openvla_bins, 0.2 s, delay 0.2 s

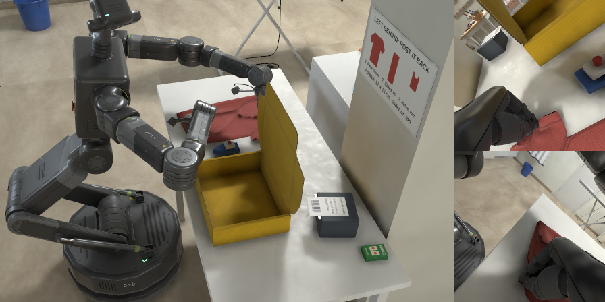R -126 -46 1829, -2 73 68, -32 -65 69, 0, tips 12 44 124, 21 45 124, 1 51 125, -13 47 121, -28 49 109. L 140 -52 1836, 0 75 66, -34 -62 71, 0, tips 14 -51 123, 22 -50 126, 4 -47 125, -12 -47 122, -27 -49 109. Base. Camera 1187, 0 -75 -66

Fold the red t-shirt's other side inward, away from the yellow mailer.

128 125 126 126 129 127 0 128 128 128 128 128 128 128 128 128 128 128 128 128 128 128 128 121 125 128 128 128 1 128 128 128 128 128 128 128 128 128 128 128 128 128 128 128 128 128 128
